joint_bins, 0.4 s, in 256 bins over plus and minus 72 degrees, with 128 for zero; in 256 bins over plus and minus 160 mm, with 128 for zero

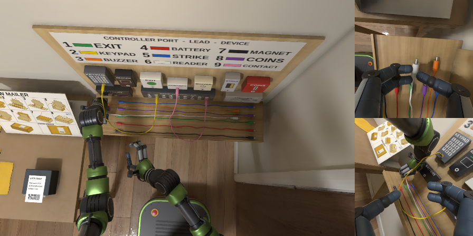R joints -40 -1 103 32 -59 19, 499 191 173, 75 63 -21, 57 -44 70, 48, tips 0 -33 130, 12 32 131, -12 32 131. L joints 12 24 68 7 -52 162, 672 351 36, 1 8 -100, 100 -3 1, 5, tips 0 13 129, 12 -10 131, -12 -9 131. Torso joints 691. Base. Camera 394 -37 1268, 22 3 -98, 5 -100 -2

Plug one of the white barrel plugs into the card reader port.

128 128 128 128 128 128 97 128 128 128 128 128 128 128 128 128 124 118 153 116 117 124 0 128 128 128 128 128 128 128 128 128 128 128 128 128
